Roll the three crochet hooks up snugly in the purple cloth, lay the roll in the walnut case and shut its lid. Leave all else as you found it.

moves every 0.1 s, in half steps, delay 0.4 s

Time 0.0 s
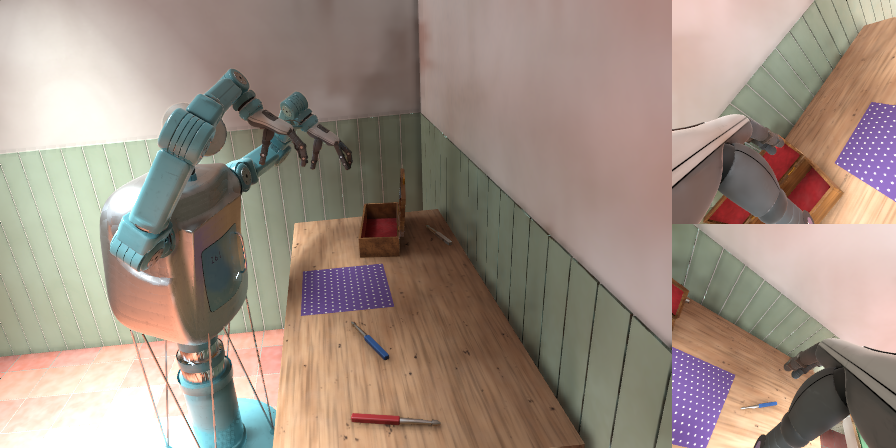C522 R458585571500600500596500472096t515488623i521606624m504606625e419551508 L485613645500600500404500527096t515512623i521394624m504394625e434610702

hold
B503498495
B510492482
B518483466
B526475451
B531470441
B534468435
B533468435
B531470441
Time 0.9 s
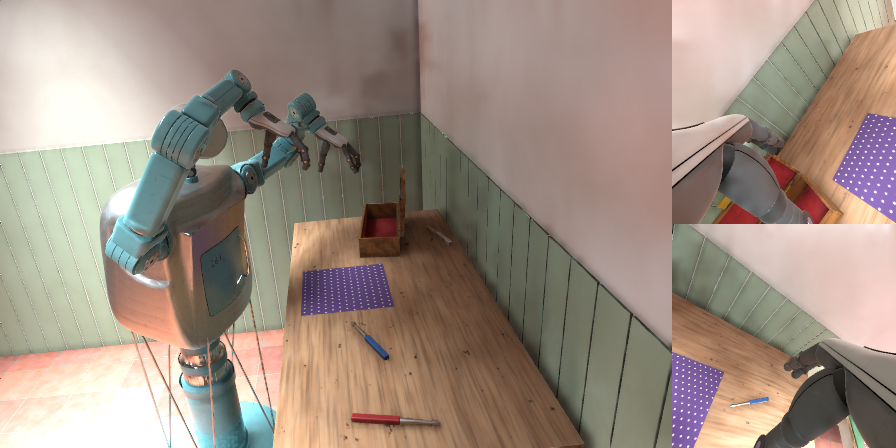C522 R461585559500600500594500465096t515488623i521606624m504606625e418551501 L493613631500600500406500534096t515512623i521394624m504394625e444610693

B526475451
B518483464
B509492481
hold
hold
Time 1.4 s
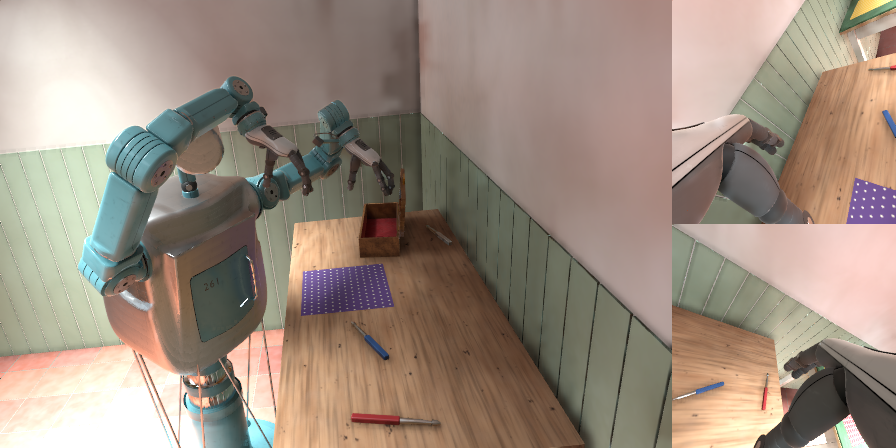C522 R465585515500600500583500444096t515488623i521606624m504606625e409551469 L514613577500600500417500556096t515512623i521394624m504394625e480610651

hold
hold
hold
hold
hold
